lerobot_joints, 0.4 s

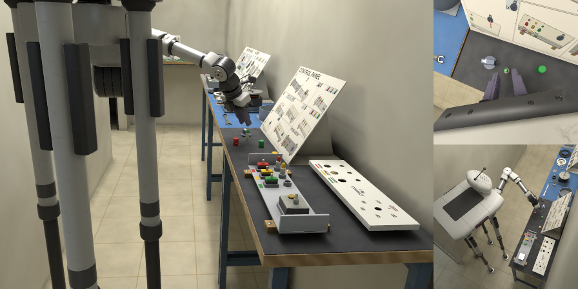R joints -26 108 98 128 110 62 -75, 634 -292 77, 40 -29 -87, -59 -81 0, 26. Torso joints 606. Base. Camera -611 -528 405, 91 25 -32, 27 -96 3
{"j1.pos": -26.2, "j2.pos": 107.7, "j3.pos": 98.1, "j4.pos": 127.9, "j5.pos": 110.4, "j6.pos": 61.8, "j7.pos": -74.5, "grip.pos": 23, "t1.pos": 605.8, "forward.pos": 0.0, "left.pos": 0.0, "turn_left.pos": 0.0}

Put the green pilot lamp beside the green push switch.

{"j1.pos": -24.9, "j2.pos": 105.9, "j3.pos": 100.1, "j4.pos": 125.9, "j5.pos": 112.9, "j6.pos": 60.7, "j7.pos": -74.6, "grip.pos": 23, "t1.pos": 605.8, "forward.pos": 0.0, "left.pos": 0.0, "turn_left.pos": 0.0}
